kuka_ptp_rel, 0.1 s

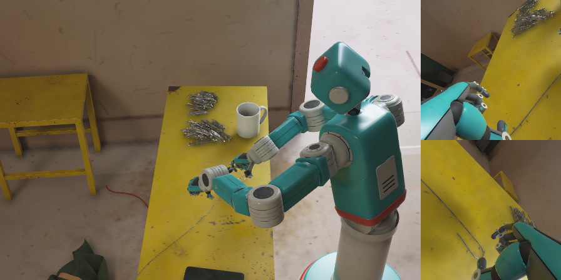R joints 88 -16 -94 77 33 -85 87, 373 157 539, 0 -1 -100, 99 15 0, 20, tips 10 10 72, 10 51 73, 4 29 49, -7 26 44, -14 26 39. L joints 86 103 -82 114 80 -38 30, 353 335 592, 2 -17 -99, -99 -16 0, 25, tips 10 -7 72, 10 -55 73, 4 -28 49, -6 -26 44, -14 -26 39. Torso joints 23. Camera -598 1127 1857, 57 -50 -65, -67 -74 -2

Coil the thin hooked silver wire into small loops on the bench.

R: PTP_REL {A1 -1.33, A2 -0.11, A3 0.31, A4 -0.50, A5 -1.42, A6 0.11, A7 -0.44}
R: GRIP(19.9)
L: PTP_REL {A1 0.13, A2 0.14, A3 0.21, A4 0.11, A5 0.21, A6 -0.23, A7 -0.12}
L: GRIP(25.6)
SET_torso({t1 -1.2})
